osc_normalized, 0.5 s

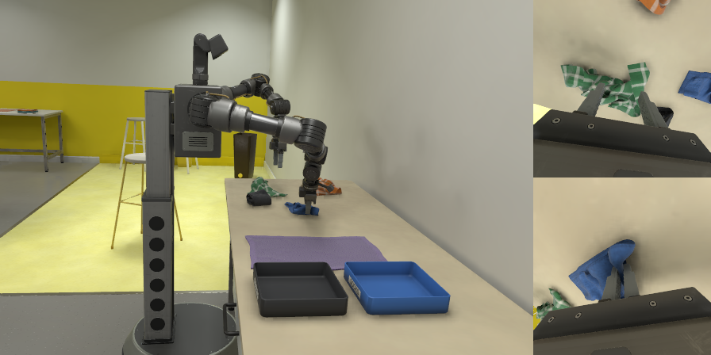R 518 -63 842, 5 35 -94, -13 -93 -35, 8. L 441 298 973, 0 0 -100, 17 -99 0, 60. Base. Camera 56 -1819 1385, 15 96 -22, 99 -14 5

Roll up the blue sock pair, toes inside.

[-0.029, 0.031, 0.110, -0.196, 0.014, 0.070, 0.91, 0.000, 0.000, 0.000, 0.000, 0.000, 0.000, -0.09, 0.000, 0.000, 0.000]
